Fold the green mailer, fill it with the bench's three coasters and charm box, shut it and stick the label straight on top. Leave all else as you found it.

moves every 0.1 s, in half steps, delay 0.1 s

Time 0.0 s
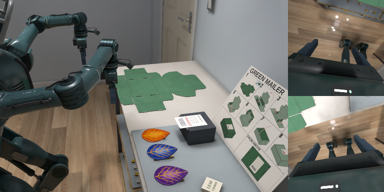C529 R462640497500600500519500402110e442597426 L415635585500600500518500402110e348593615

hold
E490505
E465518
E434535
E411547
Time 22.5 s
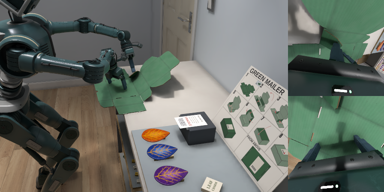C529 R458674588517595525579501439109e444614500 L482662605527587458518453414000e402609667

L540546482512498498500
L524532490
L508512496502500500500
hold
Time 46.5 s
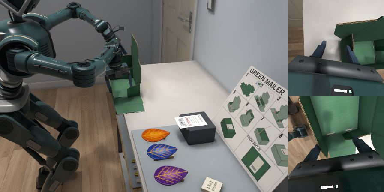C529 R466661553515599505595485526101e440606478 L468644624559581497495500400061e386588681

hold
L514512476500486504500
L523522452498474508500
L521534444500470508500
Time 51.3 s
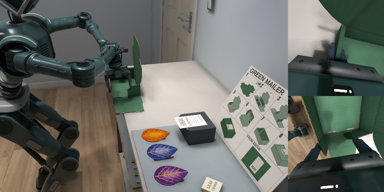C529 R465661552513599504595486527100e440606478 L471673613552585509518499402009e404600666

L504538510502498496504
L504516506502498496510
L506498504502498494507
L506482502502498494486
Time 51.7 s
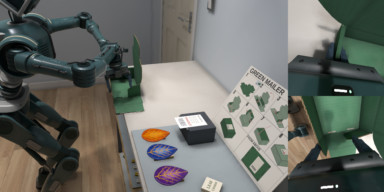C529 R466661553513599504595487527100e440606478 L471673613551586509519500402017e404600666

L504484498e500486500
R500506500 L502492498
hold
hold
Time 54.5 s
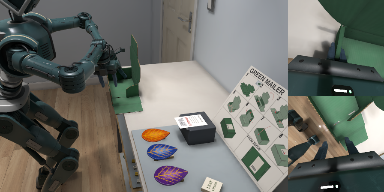C529 R452652543515598513598487485051e433604463 L467673612553584510520499402009e403601667

R464500476512534502460
R470510480512534502463
R484530492510534504500
R496548502508534506500
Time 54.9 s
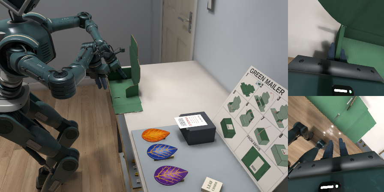C529 R445653538518597518590491458015e426605454 L467673612552585510521499402009e403600667

R508558506506534506500
R520556504506532506500 L500500500500500498500
R540538502506532506500
R558518503506530504500
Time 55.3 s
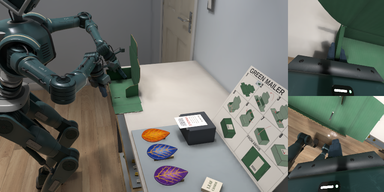C529 R448665539517597518577498436000e425611455 L467673612553584511521499402009e403600667

R564508513506530504500
R562502525504532506500e530502534
R552500541504532506500e536500544 L500502500e498496498
R539500554506532504500
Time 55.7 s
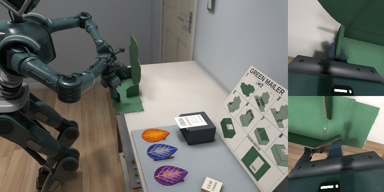C529 R462666543517597517559504420000e429612460 L467673612552584511522499402009e403600667

R521500564506532504500
R507500568506532504500
R487500568506530504500
R469500562506528504500 L500502500
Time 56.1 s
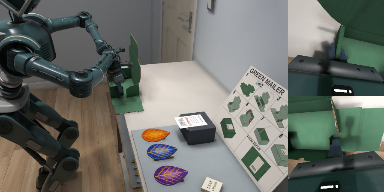C529 R465666557518597517538510408000e437614473 L467673612553584511521499402009e403599667

R451500549506522504500
R446500535504516504500
R464500518502510502500
R488500506
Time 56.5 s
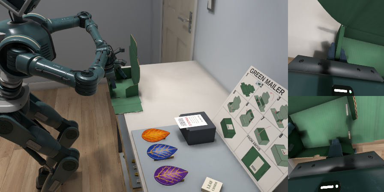C529 R455666566517597518523513404000e440617482 L467673612553584510520499402009e403599667

hold
R506500496
R536490474
R567478449e490474462
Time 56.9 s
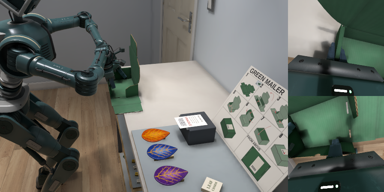C529 R456665566517597518523514404000e440617482 L467673612553584510520499402009e403599667

R565466429
R541462418500500498500
R507480418504502488500
R479502424508506476500
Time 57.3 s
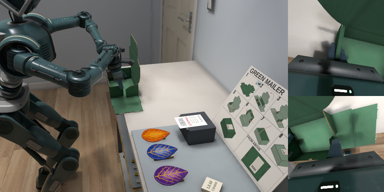C529 R467658550519596519522514404000e436612471 L467673612553584510520499402009e403599667

R461520430510508468500
R455524434510506466500
R461528440510504466500
R471530448508502464500
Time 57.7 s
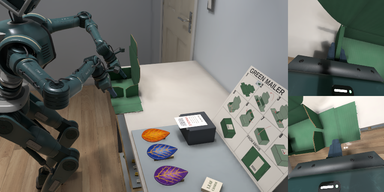C529 R459662534542587525522517404000e420613450 L467673612553584510520499402009e403599667

R484532458504500464500
R496534468502498464500
R502536472500496464500
R504534472498496462500
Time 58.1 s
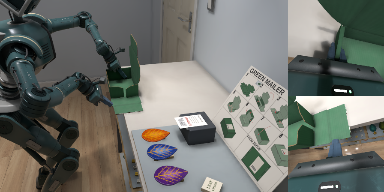C529 R456670526564572528526514405000e406614439 L467673612553584510521499402009e403599667

R506534472498496462500
R506534474500496462500
R504532474500496462500
R506530476498496464500
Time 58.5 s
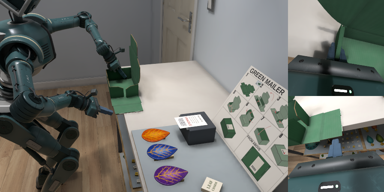C529 R457678520581551530532506405000e399617437 L467673612553584510521499402009e403599667

R524526488498496472500e510522510
R540520498500498482500
R532508502
R510502500500500498500
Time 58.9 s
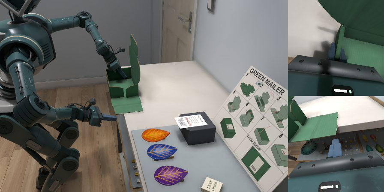C529 R463683517588536532534500406000e400622438 L467673612552585510521499402009e403599667

R502498500
hold
hold
hold
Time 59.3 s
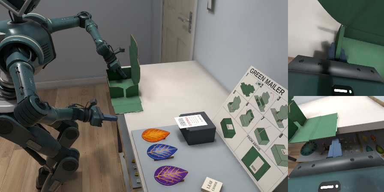C529 R463683517588536532534500406000e401622439 L467673612553584510521499402009e403599667

hold
R498498500
hold
hold
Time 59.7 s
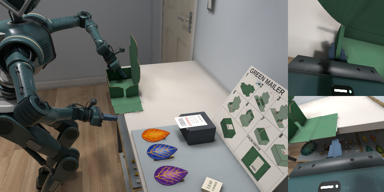C529 R463683517588536532534500406000e400622439 L467673612553584510521499402009e403599667

hold
R514496504
R526486506500498502500
R520460508496494512500
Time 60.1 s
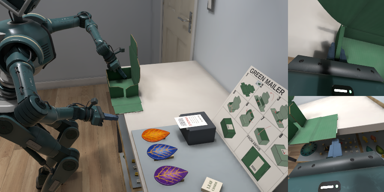C529 R465682518588536532535500406000e401622439 L467673612553584511521499402009e403599667

R504434510492490520500
R494424518490488526500
R490428528488486528500
R488432540488484526500
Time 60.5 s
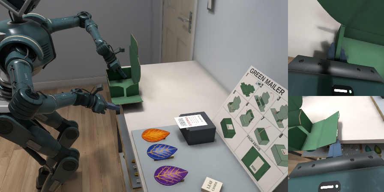C529 R466668521578551535541500409000e399613436 L467673612553584510521499402009e403599667

R485436548488484524532
R485444558488482524500
R487450564486480524540
R495466572486480522540e580490547
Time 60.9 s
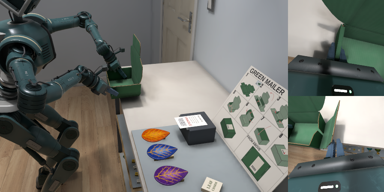C529 R462654532563567539553499415011e405609438 L467673612552585511521499402009e403599667

R507478574488482520540e583492557
R535480550492492514538
R562476523496502508500
R572474511498508504500
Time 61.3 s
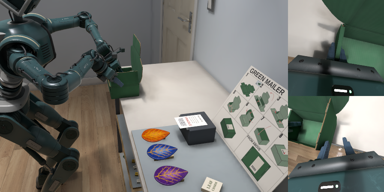C529 R467648544550577539561500421047e421608449 L467673612552585511521499402009e403599667

R570476509498512504500
R564482509496520504500
R552488509496524504500
R530494506498516502500
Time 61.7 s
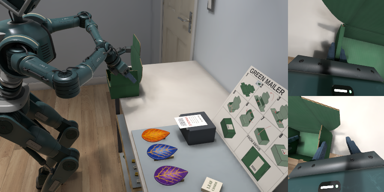C529 R481643547551580531552500414062e428606458 L467673612552585511521499402009e403599667

hold
R502500500
hold
hold
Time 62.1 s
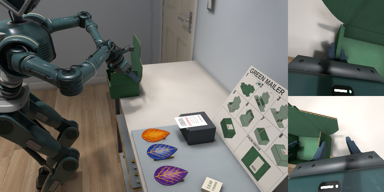C529 R484643547552581528548499412062e431606461 L467673612552585511521499402009e403599667

hold
R500502500
hold
hold
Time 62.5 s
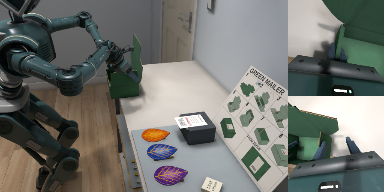C529 R484643547552581528548499412062e431606461 L467673612552585511521499402009e403599667

hold
R496512524500516504500
R489522548498532506500e541500564
R485532558496534506500
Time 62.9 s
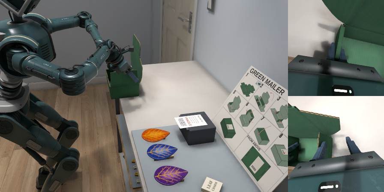C529 R483645550553582524540500409062e433606463 L467673612552584511521499402009e403599667

R485538552498528506500
R486548546500518504500
R490552540500508502500
R494556526
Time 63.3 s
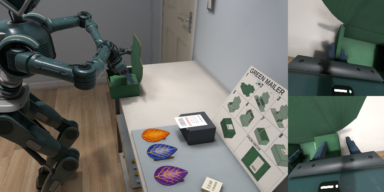C529 R480653561554584513523500403062e440609479 L467673612552585511521500402009e403599667

R498556512
R498552504500500500500
R498546502500500500494e498516502
R500542496
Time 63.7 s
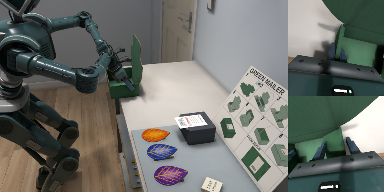C529 R479664564553584512523500403063e441615483 L467673612552585511521499402009e403599667

R504534492500500500486
R502524490
R502512488498500500487
R504500486
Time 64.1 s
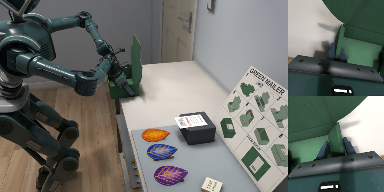C529 R480671562553584513523500403043e440618482 L467673612552585510520499402009e403599667

R506494484500500500484
R504492484
R504492482500500500490
R504494486498500500490
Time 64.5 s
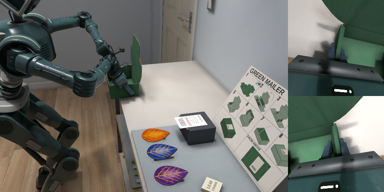C529 R480670560553584514523501403024e439617479 L467673611553584509520498402009e403599667

R504496492496502500490
R502498496496502498490
R502498500498500498492
R500500502
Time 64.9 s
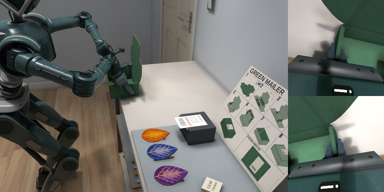C529 R481669558553584512522500403011e439617478 L467672611553584510520498402009e403599667

R500500502500500500496
R500500502500500500496
hold
R500498500500498500504
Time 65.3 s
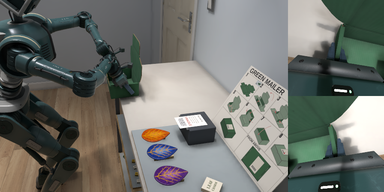C529 R481669559553584512522500402010e439617479 L467673612553584510521499402009e403599667

hold
R500504500
R500516500
R498524498
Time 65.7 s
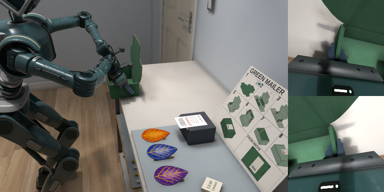C529 R481670559553584512522500402009e439617479 L467673612553584510521499402009e403599667

R498528496
R498536494
R498542492498498502505
R498542492
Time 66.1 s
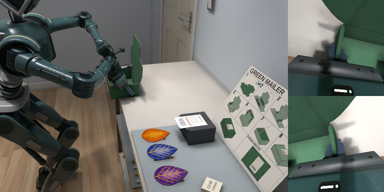C529 R481671559554583513522500403010e438618479 L467673612552585511521499402009e403599667

R500540492
hold
R500538492500500498500
hold
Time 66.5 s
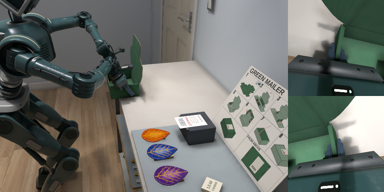C529 R481672559553584512523500403010e438619479 L466673612552585511521499402009e403599666

hold
hold
R502520496e500500500
R502504500500500500500 L504500502
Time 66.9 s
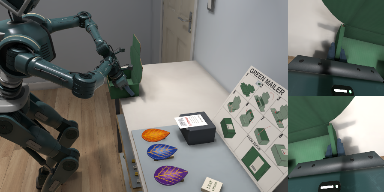C529 R481672559553584512522500403010e438619479 L466673612552585511521500402009e403599667

R504492504 L506492504
R508484510 L508484510
R514486526 L514484526
R522494542 L522494540
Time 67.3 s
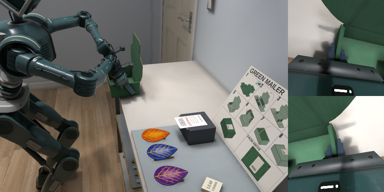C529 R482670561553584512522500403010e439617480 L468671614553584511521500402009e402599668

R525500548 L525500548
R525500548 L525500548
R525500548 L525498546
R524500544 L524500542
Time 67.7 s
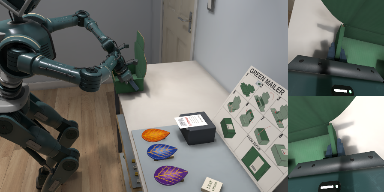C529 R487669571552584512522500402010e442618490 L474670624553584511521499402009e399598672

R514500526 L514500526
R504500508
hold
L500500500
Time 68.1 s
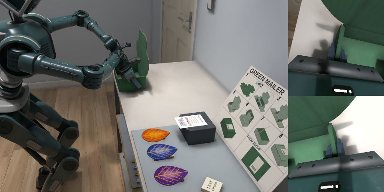C529 R490669576553584512522500402010e443618497 L476670629553584511521500402009e397599673

hold
L500500500498502500500 B500498500
Le500494500 B501494500
B502490500
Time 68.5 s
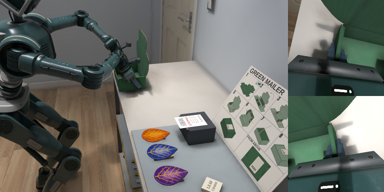C529 R490669576553584512522500402010e443618496 L476670629553584511521499402009e397599673

B504486500
B504483500
B505479499
R500500500 B505476499
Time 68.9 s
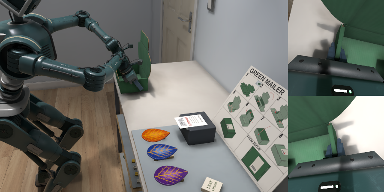C529 R493670569553584512522500402010e446618491 L479670622553584511521499402009e400598668

B506473500
B507471500
B508468499
B508466499
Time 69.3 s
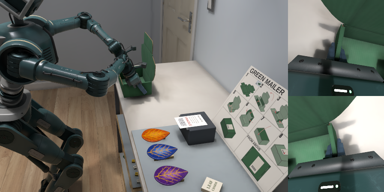C529 R498669558553584512522500402010e451618480 L485670611553584511520499402009e405598657

B508465500
B508464500
B508462499
B508462499
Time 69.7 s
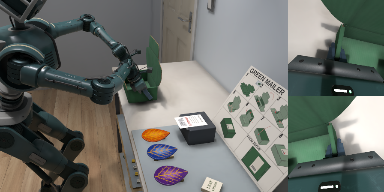C529 R505669543553584512522500402010e458618466 L492670596553584511520499402009e412598642

B509463500
B509463500
B508464499
B508466499
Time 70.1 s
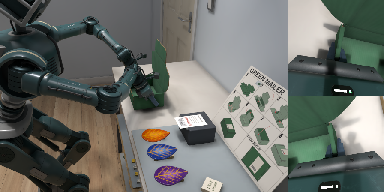C529 R513670527553584512521500402010e465618450 L500670580553584510520499402009e420598626

B507468499
B507470500
B506472500
B506475500
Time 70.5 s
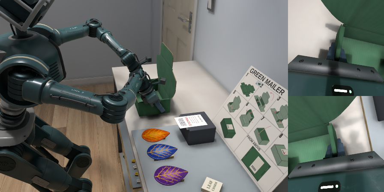C529 R519669514553584512521500402010e471618436 L506670567553584510520500402009e426598613

B505479499
B504482499
B503485500
B503489500
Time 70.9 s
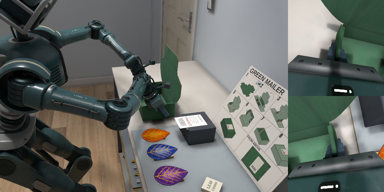C529 R523670505553584512521500402010e475618427 L510670558553584510520500402009e431598604

B502493500
hold
hold
hold
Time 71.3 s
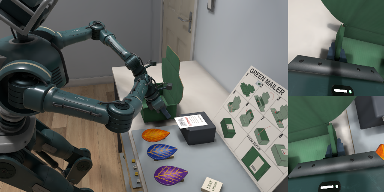C529 R524670502553584512521500402010e477618424 L511670556553584510520500402009e432598600

hold
hold
R500508500500500500500 L500506500
R500514500500500500527 L500512500
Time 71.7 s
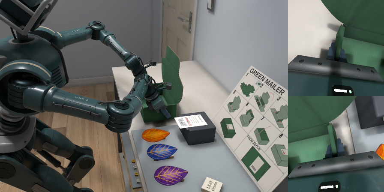C529 R524670503553584512521500402010e477618424 L511670556553584510520499402009e432598601

L500510500
hold
hold
hold
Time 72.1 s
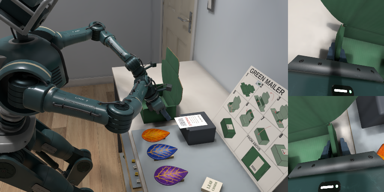C529 R524671503553584512521500402033e477618424 L511672556553584510519499402009e433599600

hold
R496496498
R478466490
R460432482500500500540
